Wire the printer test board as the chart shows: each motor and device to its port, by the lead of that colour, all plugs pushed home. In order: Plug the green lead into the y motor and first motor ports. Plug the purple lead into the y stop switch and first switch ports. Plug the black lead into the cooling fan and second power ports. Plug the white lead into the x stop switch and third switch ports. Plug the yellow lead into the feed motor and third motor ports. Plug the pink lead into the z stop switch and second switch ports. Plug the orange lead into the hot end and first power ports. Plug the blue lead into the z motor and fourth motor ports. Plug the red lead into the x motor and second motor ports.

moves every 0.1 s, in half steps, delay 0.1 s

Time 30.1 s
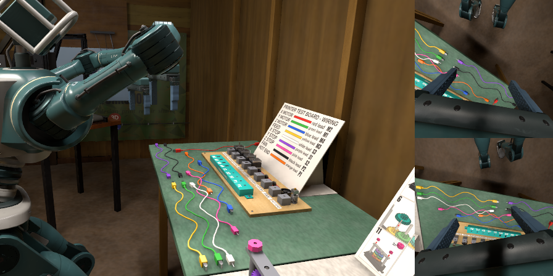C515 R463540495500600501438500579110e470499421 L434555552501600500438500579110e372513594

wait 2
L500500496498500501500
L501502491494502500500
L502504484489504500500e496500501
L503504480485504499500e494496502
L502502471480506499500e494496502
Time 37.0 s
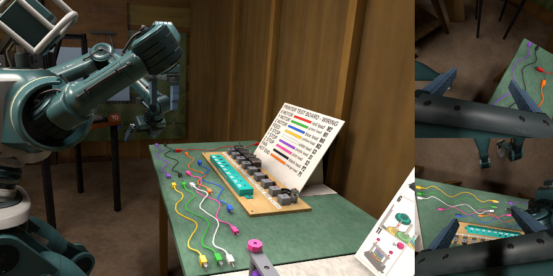C515 R463540495500600501438500579110e470499421 L433582556456571556579500562110e401506557

R485500512507504508500
R475498518510508513500e497496499
R469494525514510518500e497496497
R460490530518512523500e496496495
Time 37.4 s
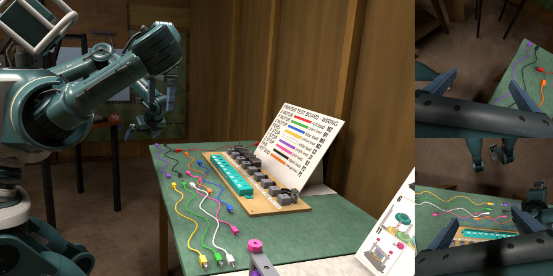C515 R459540498493600506442491581110e470499420 L433582556456571556579500561110e401506557

R454488537520516529500e498500494
R448480542522520534500e498500494
R443470548524524540500e497500493
R439458554526528546500e497498493
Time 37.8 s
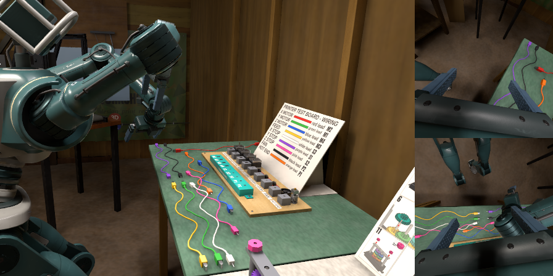C515 R449536506474594522457468584110e470499420 L433582556456571556579500561110e401506557

R445450558526532550500e497500493
R461442565528534556500e501506491
R493438571531538559500e505514492
R537442580535544562500e510522492
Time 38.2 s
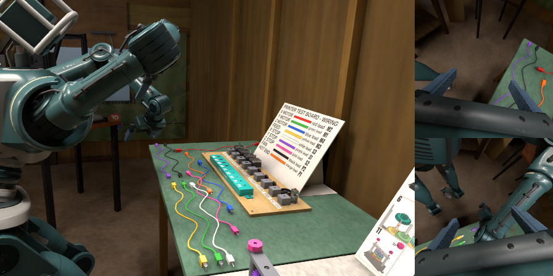C515 R439526518450573547493443582110e469498418 L433582556456571556579500561110e401506557

R580452585538550560500e514530492
R601462579536554559500e517532494
R593472569529554564500e517534494
R577484560521554571500e516534498
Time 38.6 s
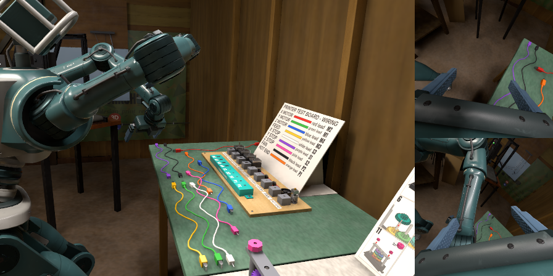C515 R455516535449534579547434559110e472503417 L433582556456571556579500561110e401506557

R568502553512554575500e515534501
R574524542504558576500e515534501
R587556531494562579500e515536499
R595588517483564579500e513534499
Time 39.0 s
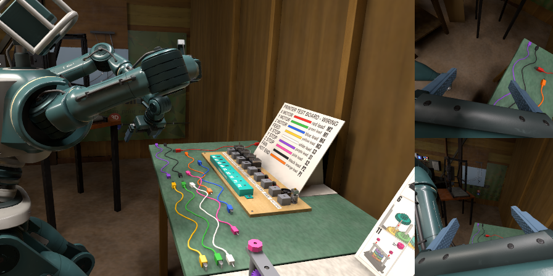C515 R470517545474507596592470527110e475510417 L433582556456571556579500561110e401506557

R591620503471564580500
R582642485463564576500
R569656467457564572500e510526503
R546664448452562570500e508524505
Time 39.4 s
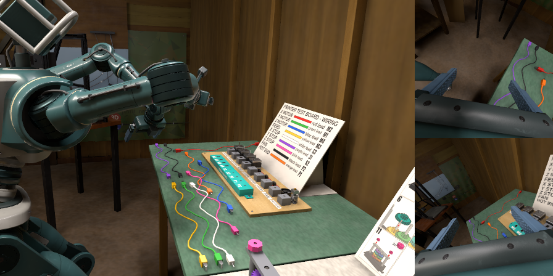C515 R488543545512525596595526482110e477516418 L433582556456571556579500561110e401506557

R521672427445560568500e507520506
R501666409440558562500e506516504
R495644397441558553500
R505610395446564542500
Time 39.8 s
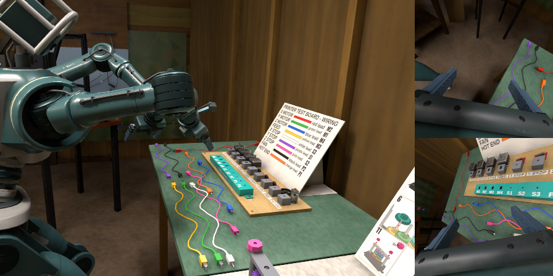C515 R492577529526568568557546432110e479521418 L433582556456571556579500561110e401506557

R521574398453572529500
R530544400458574514500
R530524400462572506500
R528510401463572499500e500478523
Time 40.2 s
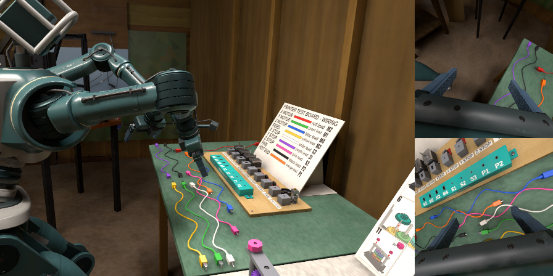C515 R496592508535590526507525404110e479521421 L433582556456571556579500561110e401506557

R523500405467568493500e499476524
R518490414470562488500e499480520
R516482419473558485500
R512476427476554482500
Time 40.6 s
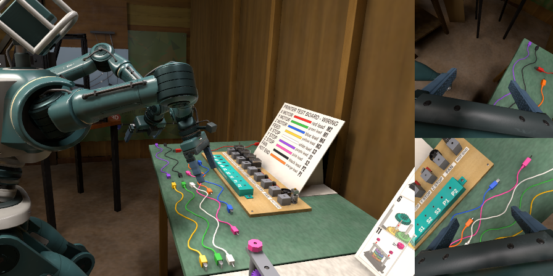C515 R500592488542590487461504408110e479517424 L433582556456571556579500561110e401506557

R509472434478546481500
R506470444479540480500
R505470451482534481500
R504474460485530482500
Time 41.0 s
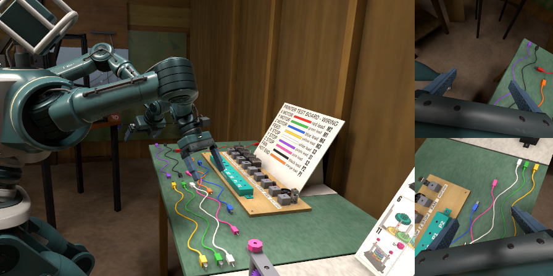C515 R502587475544580460434498425110e479515427 L433582556456571556579500561110e401506557

R500478468488524485500
R500482477489518489500
R500486483493512492500
R500490489496508495500
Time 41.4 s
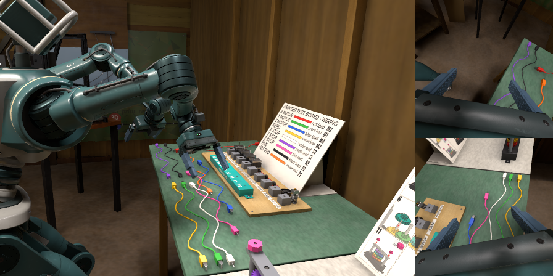C515 R502583469544572446423499437110e479513429 L433582556456571556579500561110e401506557

hold
hold
hold
R500512500499500498460 L500512500500500500460
R500528500499500498460 L500528500499500498460
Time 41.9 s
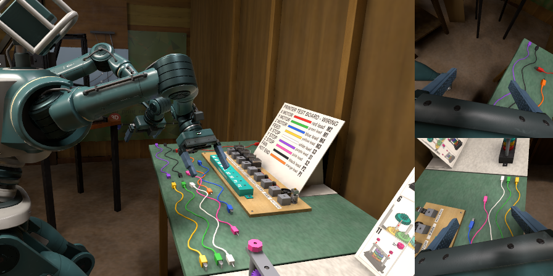C515 R502582468543571445421500438110e479513429 L433582556456571556579500561110e401506557

R500550500498500501460 L500550500499500498460
R502566499500498500460 L500566500500500500460e516552513
R502576499500498500460 L500576500500500500460e519560510
R500574500500500500466 L500574500500500500464e515562511
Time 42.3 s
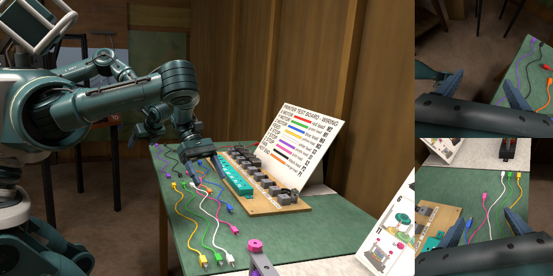C515 R502591468544570444421500438078e480517432 L433591556457571556579500561080e403512558

R500558500500500500500 L499556498e510556513
R500538500 L499538498
R500518500e504518499 L500518500
hold
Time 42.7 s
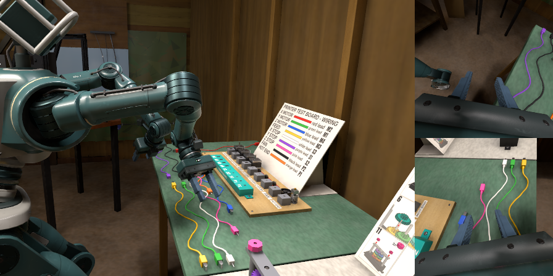C515 R502604468544570444421500438044e482523436 L433603556456571556579500562044e406524561

hold
hold
B500500499
L500500500 B502498491
B506494477
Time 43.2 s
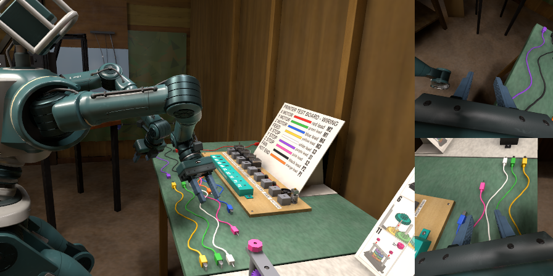C515 R502604467544570444421500438044e482525435 L433604556457571556579500561044e406524560

B511490459
B515487445
R500502500 B517485435
B518483430
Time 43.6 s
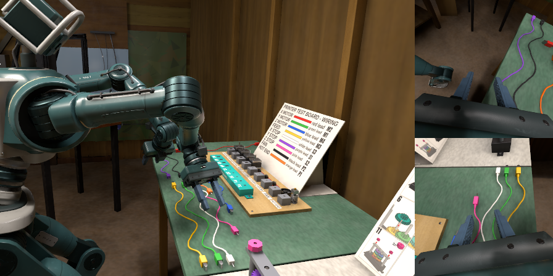C515 R505604452538570440415500447044e483525422 L446604548463571560585500553044e419524555

B518483429
B517483432
B515486441
B511489454
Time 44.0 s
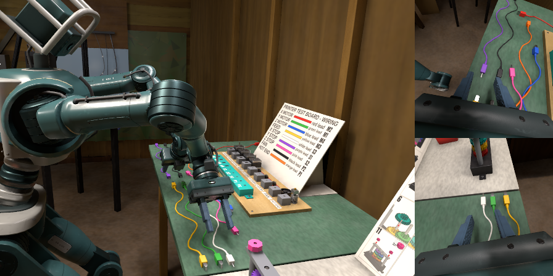C515 R508604423525571434406500465044e479525397 L469604528475571566594500535044e444524540

B507493471
B503497488
hold
hold
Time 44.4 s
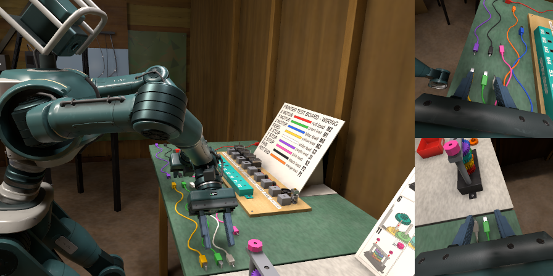C515 R506604408518571432403500474044e476525386 L478604516482571568597500526044e455524531

hold
hold
hold
hold
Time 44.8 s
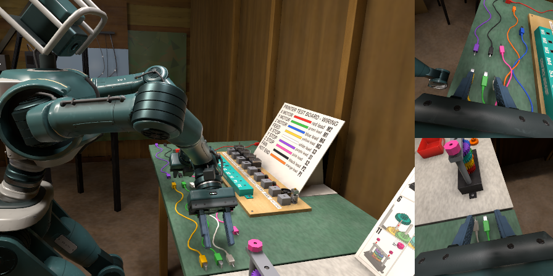C515 R506604409519570432403500474044e476525386 L478604517482571568597500526044e454524532

R501502504 L503502503
R503504507 L505504507
R504506509500502500500 L506506510500502500500
R503506507 L506506510
hold
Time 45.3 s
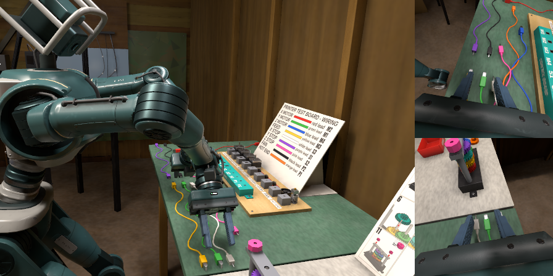C515 R507605410518570431403500474044e477525388 L479605518482571568597500525044e454524532

R501500502 L503502501
hold
hold
R499502503500500500478 L500502500500500500478
R497504503 L498506501
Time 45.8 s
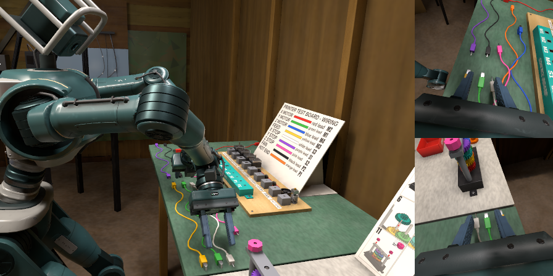C515 R507605410518570431403500475044e477526388 L480605519482571568597500525044e455525533

R495506504500502500500 L498510501
R495508504 L498514501
R495510504 L500516500
R493512505 L499516498e503520503
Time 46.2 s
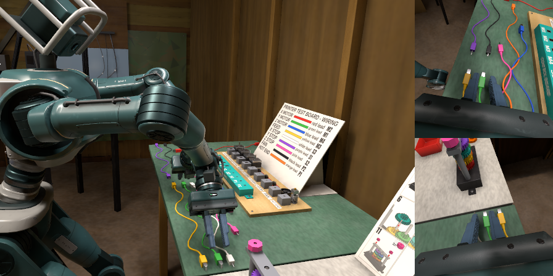C515 R506606411517570431403500476022e478526389 L479607519482571568597500525022e455526532

R495520504502502499500 L499522498e502530512
R497526503 L498528501
R500526500 L499528503
R500522500 L500522500
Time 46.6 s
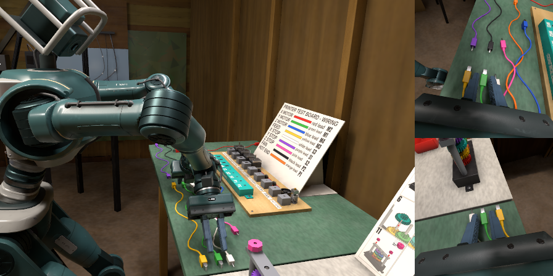C515 R505610412517571432403501476022e478529390 L479612519482571568597500525022e455531533

R500516500 L500516500
R500512500 L502510499
Re499510498 L500510500
hold
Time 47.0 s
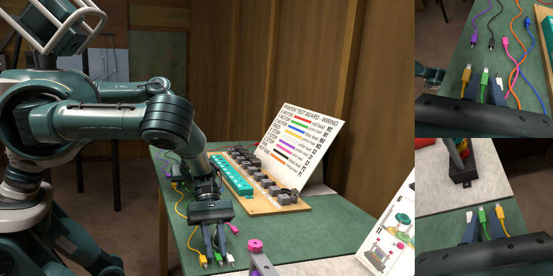C515 R505614412517571432403501476022e479531391 L479615519482570569597500525021e456534533

hold
hold
R501504502
R500508500
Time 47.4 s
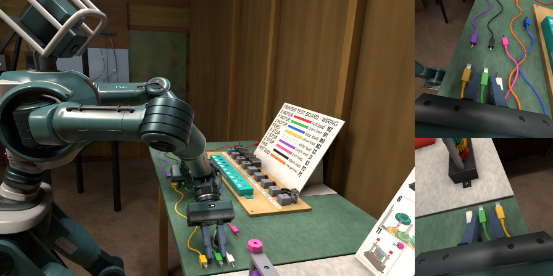C515 R505614412517571432403501476022e479532391 L479615519483570569597499525021e456534533

hold
hold
R502506499
R502508499
R500510500
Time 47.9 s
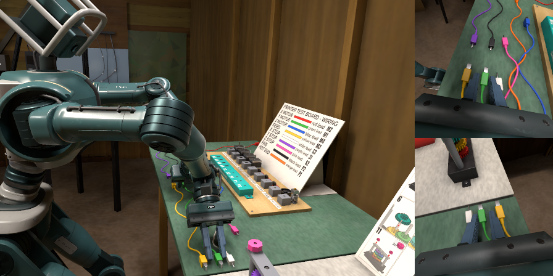C515 R505615412517571432403501476022e479532391 L479615519483570569597499525021e456534533

R500510500501500502500
hold
hold
R500506500501500502478 L500506500498502501479
R500504500 L500504500
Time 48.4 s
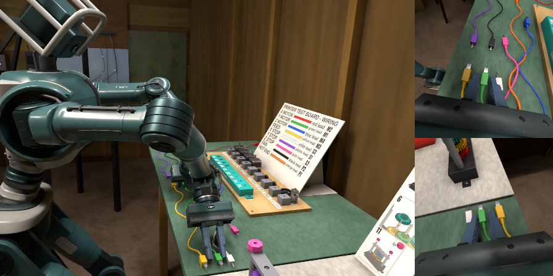C515 R505615412517570431403501476022e479532391 L479615519483570569597499525021e456534533

L500502500
hold
hold
R497496499 L498496501
R498486501503500501500 L498486501498498501500
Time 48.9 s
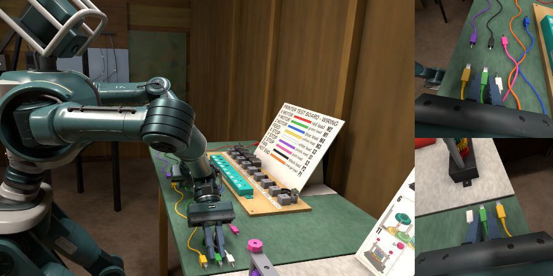C515 R506615412517570431403501476013e479532391 L479615519483570569597499524013e456534533

R501466508506504498500 L502466499496494495500
R499450520512512493500 L504450499493488488500
R497434542526522484500 L507434497485478473500
R499424565538532477500 L511424496477468462500e479426557
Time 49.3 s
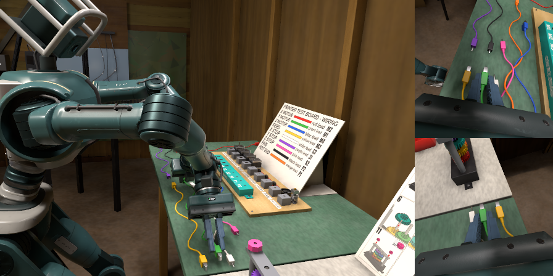C515 R505609414516573434402503480013e478529389 L479608519483573566596496528013e455529536

R501418581547540471500 L518418495471460453500e470420565
R507418591552544469500 L524420495469454448500
R513428594556544468500e487474490 L528430495466452446500
R518440596555544466500e493478498 L535440495466454446500
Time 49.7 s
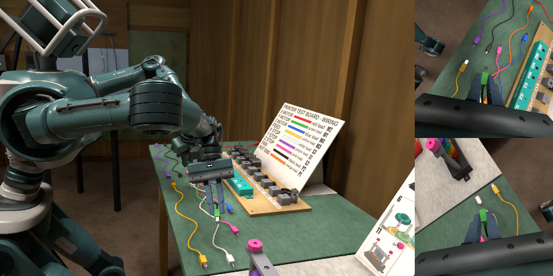C515 R505592430517588456404524511013e474522385 L483592518495588548580475555013e449514549

R522454596555546466500e497484503 L540452497468454444500
R526462595556546468500e501498504 L542462503468454444500
R531470591554544468500e505504507 L543470507468454446500
R534474588554544466500e508504514 L545472511466454446500
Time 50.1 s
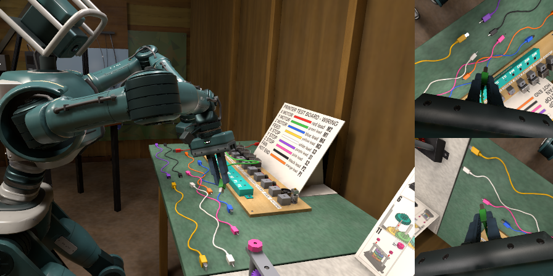C515 R509581450529595486421532552013e474519385 L490581517519594528544466583013e441505561

R537476584555546466500 L547476516466454445500
R537478580555544466500 L545478521468454444500
R538482571554542466500 L542482525469456448500
R535484562549538470500 L536484527470460451500
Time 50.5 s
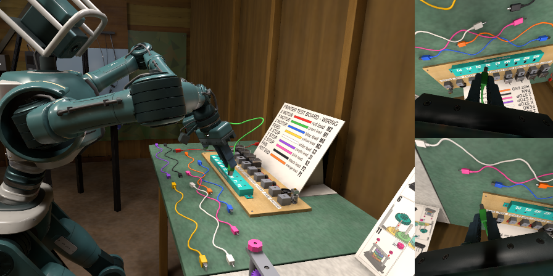C515 R517575467550586509450520584013e476521388 L500576521549586518502479598013e435504570

R526488546538530477500 L526488524477468462500
R517492528526520484500 L517492517485478473500
R509498512513510490500 L510496509493488488500
hold
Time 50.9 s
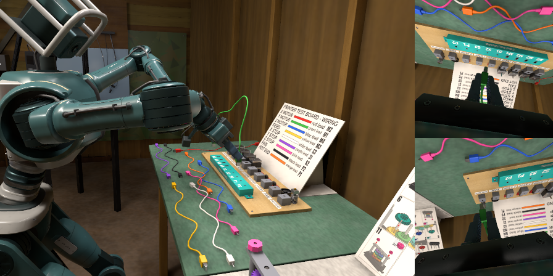C515 R522573477566573518472501596013e478524392 L506573525567572518476499597013e433506575

hold
hold
hold
hold
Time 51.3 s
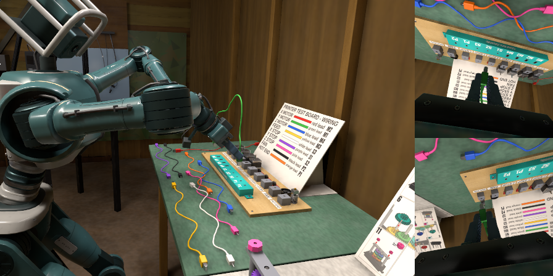C515 R522573478568571519474499596013e478525393 L506573526568571518474500597013e433507575

hold
hold
hold
B500503500
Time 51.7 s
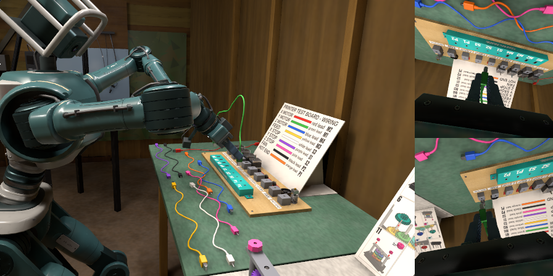C515 R522573478568571519474499596013e478525393 L506573526568571518474500597013e433507575

B500507500
B500512500
B500516500
B501521500
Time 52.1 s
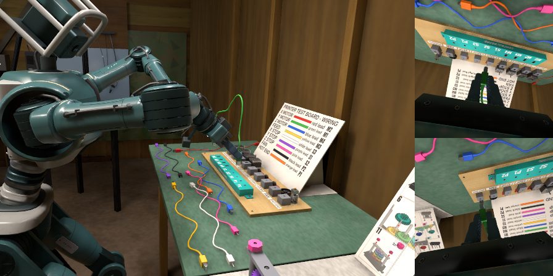C515 R522573480568571519474499596013e478525395 L506573528568571518474500597013e432507578

B501525500
R501500502 B501529500
B501532500
B501535499
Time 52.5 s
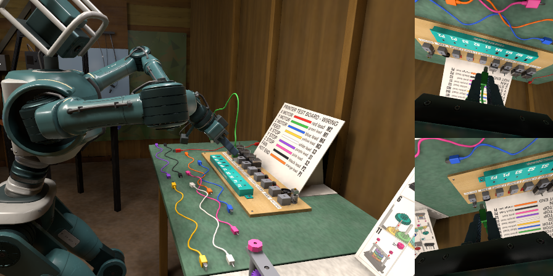C515 R520573490568571519474499596013e476525405 L503573538568571518474500597013e430507587

B501537499
B501538500
B501539500
B502539500
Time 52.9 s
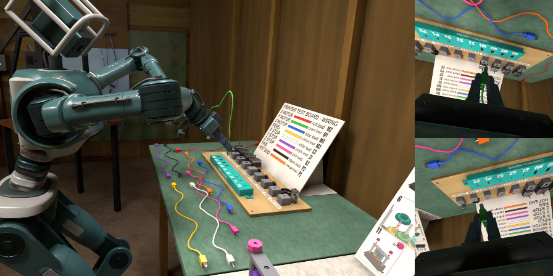C515 R516573505568571519474500596013e472525420 L500573553568571518474500597013e426507602

B502538499
B501537499
B501536499
B501533500
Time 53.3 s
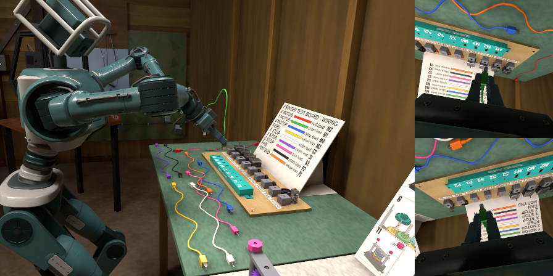C515 R513573520568571519474500597013e468525435 L497573568568571518474500597013e423507618

B501530500
B501526500
B501522500
B500518500
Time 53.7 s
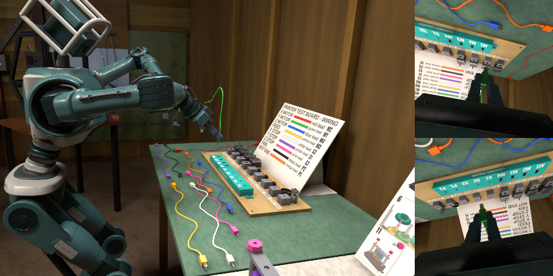C515 R510573533568571519474500597013e466525448 L494573581568571518474500597013e420507630

B500513500
B500508500
hold
hold
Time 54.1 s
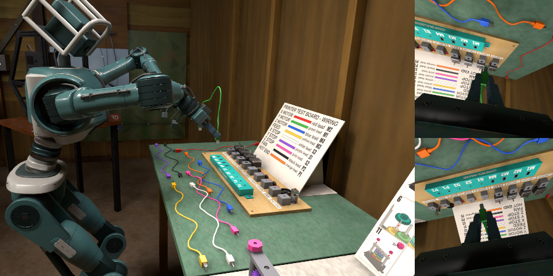C515 R508573538568571519474500597013e464525453 L492573586568571518474500597013e419507636

hold
R498506501 L519500504
R496512501 L540504510
R496518500499502498500 L571512518
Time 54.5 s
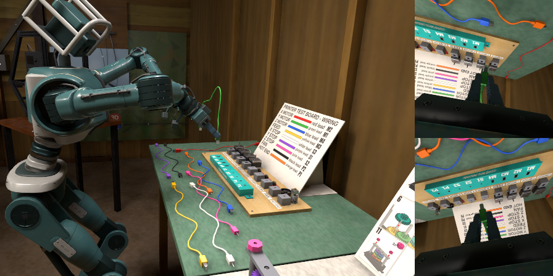C515 R508573538568571519474499597013e464525453 L494573587568571518474500597013e419507636

R497516499 L594520522e529528480
R498510501 L608536525501502497500e538538470
L608550525e543552466
L594562522e539558468
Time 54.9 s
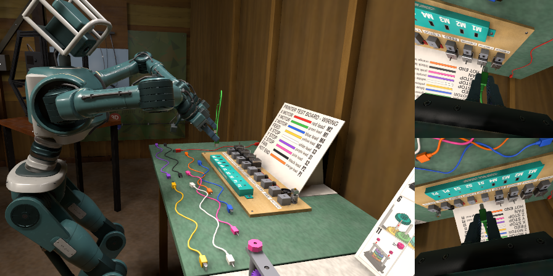C515 R508576538569571518475500597013e465526454 L511577591568571518475500597013e425513632

L580564518e536556465
L559560514
L543552511
L528538506
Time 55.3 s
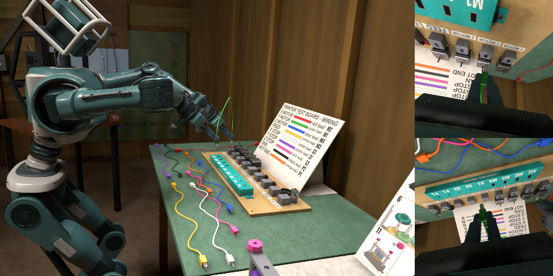C515 R508576538569571518475500597013e465526454 L528590595568571518475499597013e433525624

L517524504
L507510502
hold
hold
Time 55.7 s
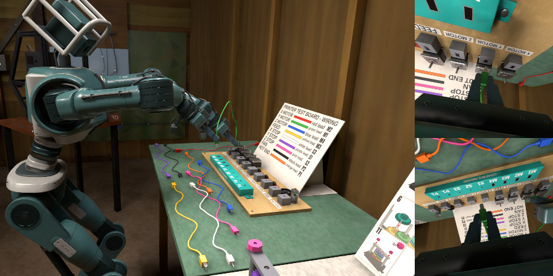C515 R508576538569571518475500597013e465526454 L533596596568571518475499597013e435530622

L502506499
L504512499
L506520498
L504520499497502499500
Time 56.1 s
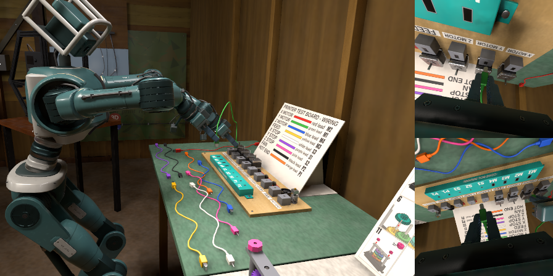C515 R508576538569571518475500597013e465526454 L533597596568571518475499597013e435531622

L502520499
L501516502
L500512500
L500510500
